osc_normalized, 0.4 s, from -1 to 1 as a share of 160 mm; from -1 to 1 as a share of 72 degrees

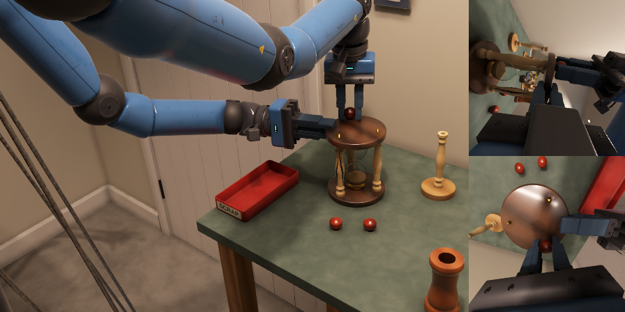R 658 -8 169, 0 0 -100, -64 77 0, 23. L 609 4 146, 45 -89 0, 0 0 100, 13. Base. Camera -96 -718 718, 46 72 -52, 79 -60 -12

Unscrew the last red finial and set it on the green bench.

[-0.004, -0.001, 0.002, -0.001, 0.003, 0.661, 0.99, 0.000, 0.000, 0.000, 0.000, 0.000, 0.000, 0.99, 0.000, 0.000, 0.000]
